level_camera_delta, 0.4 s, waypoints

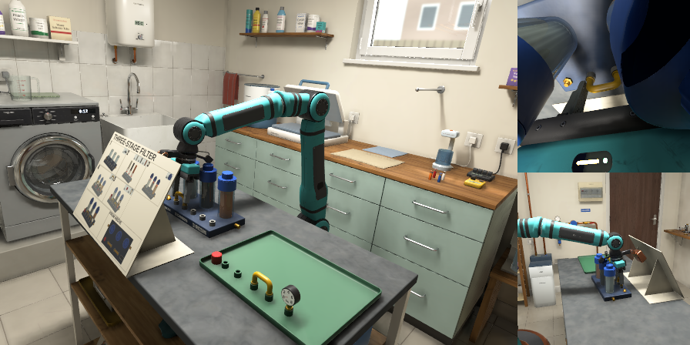R -232 451 1055, -10 99 -10, 71 0 -70, 60. Base. Camera 1378, 2 31 95, 100 -7 0

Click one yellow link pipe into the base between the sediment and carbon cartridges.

R500499500499500500516 B500500500
